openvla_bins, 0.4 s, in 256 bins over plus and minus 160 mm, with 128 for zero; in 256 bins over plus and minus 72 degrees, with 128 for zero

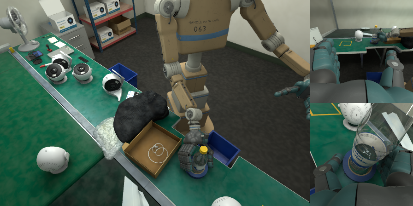R 228 325 923, 4 98 -20, -96 -2 -28, 120, tips 0 -75 181, 43 71 184, 14 71 184, -14 71 184, -43 71 184. L 776 -2 958, -72 58 -38, -69 -54 49, 156, tips 0 97 180, 43 -93 183, 14 -93 183, -14 -93 183, -43 -93 183. Camera 966, -4 -66 -75

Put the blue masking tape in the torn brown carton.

128 130 129 128 128 128 176 128 135 128 128 121 128 128 121 128 128 121 128 128 121 128 128 128 128 128 128 128 255 128 128 128 128 128 128 128 128 128 128 128 128 128 128 128
